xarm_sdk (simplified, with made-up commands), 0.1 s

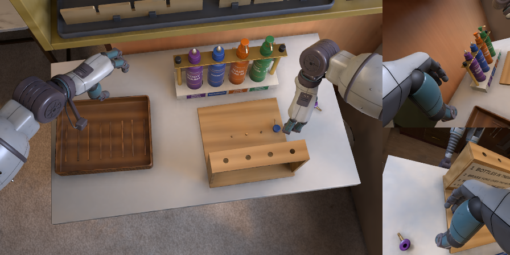R 664 -318 79, 21 -12 -97, -85 47 -25, 72, tips 21 14 153, 30 105 155, 6 108 154. L 756 235 269, 23 -21 -95, -71 63 -31, 67, tips 22 -14 153, 30 -102 155, 6 -102 154. Base. Camera 263 77 1195, 33 -4 -94, -13 -99 0
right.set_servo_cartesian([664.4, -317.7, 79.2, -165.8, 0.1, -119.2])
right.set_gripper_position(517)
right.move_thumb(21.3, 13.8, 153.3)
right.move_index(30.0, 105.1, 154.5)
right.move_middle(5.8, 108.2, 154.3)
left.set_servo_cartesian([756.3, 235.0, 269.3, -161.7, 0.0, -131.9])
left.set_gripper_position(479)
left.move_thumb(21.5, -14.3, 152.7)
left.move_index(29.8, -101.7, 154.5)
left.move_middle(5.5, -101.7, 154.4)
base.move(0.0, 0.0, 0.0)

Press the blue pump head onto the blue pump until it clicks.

right.set_servo_cartesian([648.9, -284.5, 77.7, -174.3, -0.2, -119.2])
right.set_gripper_position(390)
right.move_thumb(21.3, 22.8, 153.3)
right.move_index(30.0, 95.1, 154.5)
right.move_middle(5.8, 97.1, 154.3)
left.set_servo_cartesian([755.9, 235.0, 268.2, -161.8, -0.1, -131.9])
left.move_thumb(21.5, -13.9, 152.8)
left.move_index(29.7, -102.3, 154.3)
left.move_middle(5.6, -102.4, 154.1)
base.move(0.1, 0.0, 0.0)
